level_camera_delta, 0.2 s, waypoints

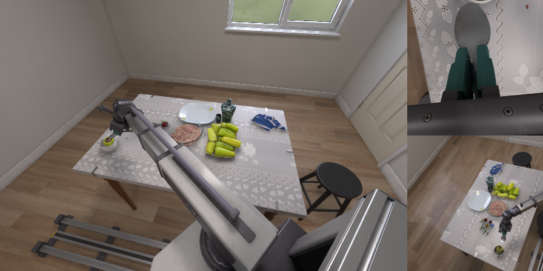R -432 572 582, -48 87 6, 11 -1 99, 9. Base. Camera 753, 0 72 70, 100 0 0

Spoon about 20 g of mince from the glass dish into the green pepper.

R544483469501498519491 B500500500
